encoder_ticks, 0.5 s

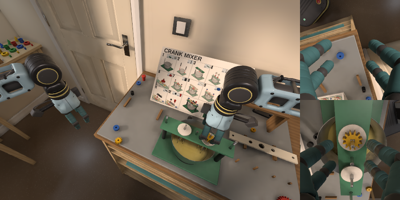R joints 89 64 -93 131 87 -88 -89, 363 -202 1056, 0 0 -100, -91 41 0, 46, tips 18 -31 131, 19 31 131, -19 31 131, -19 -31 131. L joints 89 69 -92 117 88 -88 -84, 419 273 1052, -1 1 -100, 68 73 0, 52, tips 19 34 131, 19 -34 131, -19 -34 131, -19 34 131. Torso joints 805. Base. Head 0 50. Camera 131 1 1501, 64 0 -77, 0 -100 0
3065,2781,992,3541,3043,1052,1037,46,18,-31,131,19,31,131,-19,31,131,-19,-31,131,3060,2830,996,3384,3049,1052,1089,52,19,34,131,19,-34,131,-19,-34,131,-19,34,131,805,0,0,2048,2050,2617

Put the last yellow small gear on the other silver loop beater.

3103,2862,1021,3493,3095,1010,908,46,18,-32,131,19,32,131,-19,31,131,-19,-31,131,2992,2732,958,3361,2978,1127,1422,53,19,34,131,19,-35,131,-19,-35,131,-19,35,131,805,0,0,2048,2050,2617
